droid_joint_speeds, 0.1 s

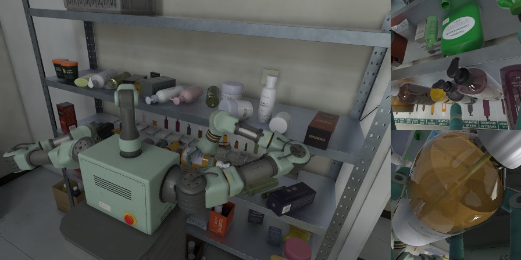R joints 101 47 -70 138 144 -99 -64, 309 -112 1192, 1 34 -94, -99 -16 -7, 66, tips 0 -59 146, 21 19 144, -31 19 145. L joints -47 66 49 138 102 -83 -34, 327 395 1026, 46 -24 -85, 2 96 -27, 142, tips 0 82 147, 71 -41 147, -71 -41 147. Torso joints 455. Base. Camera -470 -452 1766, 81 38 -44, 45 -89 5

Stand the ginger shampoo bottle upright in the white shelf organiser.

[0.00, 0.00, 0.00, 0.00, 0.00, 0.00, 0.00, 0.64, 0.000, 0.000, 0.000, 0.000, 0.000, 0.000, 0.000, 0.000, 0.000, 0.00, 0.00, 0.00, 0.00, 0.00, 0.00, 0.00, 0.00, 0.000, 0.000, 0.000, 0.000, 0.000, 0.000, 0.000, 0.000, 0.000, 0.000, 0.035, 0.253, 0.00]
